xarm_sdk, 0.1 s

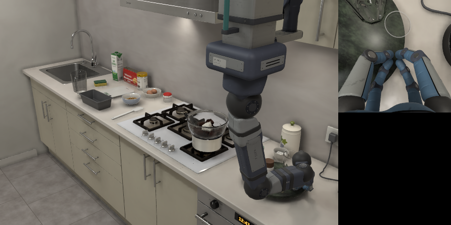R 455 18 949, 55 23 -80, -5 -95 -31, 12, tips 0 -14 146, 13 0 146, 0 14 147, -14 -2 147. Base. Camera -853 -693 1903, 57 71 -40, 78 -63 -1
arm.set_servo_cartesian([454.9, 18.1, 949.3, -158.8, -30.8, -14.0])
arm.set_gripper_position(68)
arm.move_thumb(0.0, -13.8, 146.5)
arm.move_index(13.2, -0.4, 146.3)
arm.move_middle(0.2, 14.2, 146.8)
arm.move_ring(-13.6, -2.4, 146.8)
base.move(0.0, 0.0, 0.0)

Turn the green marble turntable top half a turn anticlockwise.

arm.set_servo_cartesian([486.3, 22.9, 946.7, -159.7, -30.2, -9.9])
arm.set_gripper_position(70)
arm.move_index(13.6, -0.3, 146.2)
arm.move_middle(0.1, 14.4, 146.8)
arm.move_ring(-24.5, 5.8, 150.3)
base.move(-0.1, 0.2, 0.0)
